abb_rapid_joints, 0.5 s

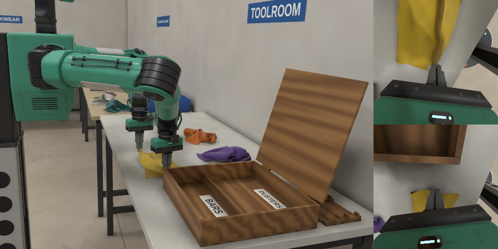R joints 93 46 -121 119 76 -63 -29, 466 -210 892, 1 1 -100, -97 -26 -1, 2. L joints 89 25 -115 122 -106 68 19, 406 61 899, 0 -1 -100, -99 -17 0, 2. Torso joints 705. Base. Camera 175 -1433 1378, 28 93 -24, 96 -28 4
T_ROB_R: MoveAbsJ [92.8,46.1,-121.1,119.2,76.2,-63.5,-29.2], vmax, fine, tool0;
T_ROB_R: g_MoveTo 2.1;
T_ROB_L: MoveAbsJ [88.5,25.4,-115.2,121.5,-105.6,68.5,19.1], vmax, fine, tool0;
T_ROB_L: g_MoveTo 2.5;
Set_torso [704.5];
Set_base [0.0,0.0,0.0];

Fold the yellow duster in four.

T_ROB_R: MoveAbsJ [96.6,46.3,-119.5,118.5,81.4,-65.9,-24.1], vmax, fine, tool0;
T_ROB_R: g_MoveTo 0.0;
T_ROB_L: MoveAbsJ [93.7,26.8,-112.0,114.3,-95.5,69.9,0.3], vmax, fine, tool0;
T_ROB_L: g_MoveTo 0.0;
Set_torso [702.4];
Set_base [-0.1,-0.1,0.0];
